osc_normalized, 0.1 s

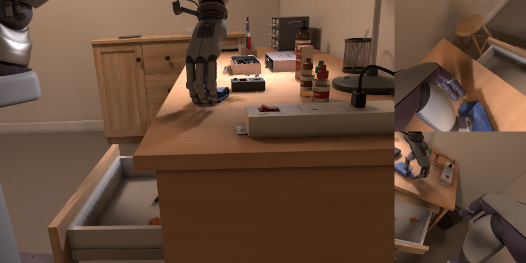R 477 137 960, 0 0 -100, 80 60 0, 106, tips 16 -12 136, 28 115 137, 5 116 138, -18 116 134. L 513 517 781, -15 15 -98, -67 72 21, 41, tips 16 -22 137, 25 -80 138, 5 -81 138, -14 -81 134. Camera 1140 126 942, -81 48 -32, 52 85 -5

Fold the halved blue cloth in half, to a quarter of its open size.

[0.000, 0.000, 0.000, 0.000, 0.000, 0.000, -1.00, 0.000, 0.000, 0.000, 0.000, 0.000, 0.000, 0.000, 0.000, 0.000, 0.000, 0.000, 0.000, -0.012, -0.009, -0.012, 0.000, 0.000, 0.000, 0.21, 0.000, 0.000, 0.000, 0.000, 0.000, 0.000, 0.000, 0.000, 0.000, 0.000, 0.000, 0.000]
